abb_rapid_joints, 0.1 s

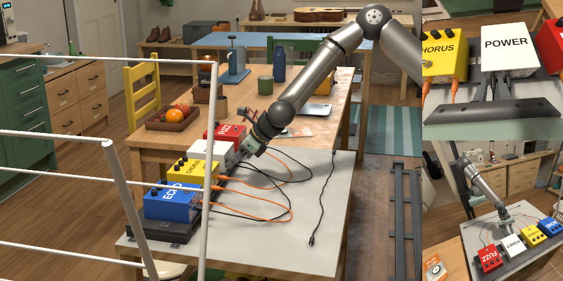R joints 116 47 38 104 65 -23 -80, 63 -662 65, 0 -67 -74, -100 0 0, 23. Torso joints 487. Base. Camera 1487 -242 712, -88 -30 -36, -31 95 -4
MoveAbsJ [116.1,47.2,38.3,104.4,64.7,-23.2,-80.4], vmax, fine, tool0;
g_MoveTo 23.2;
Set_torso [486.6];
Set_base [0.0,0.0,0.0];

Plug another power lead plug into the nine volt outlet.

MoveAbsJ [116.3,47.3,38.5,104.5,64.2,-23.3,-79.9], vmax, fine, tool0;
Set_base [-0.1,0.0,0.0];
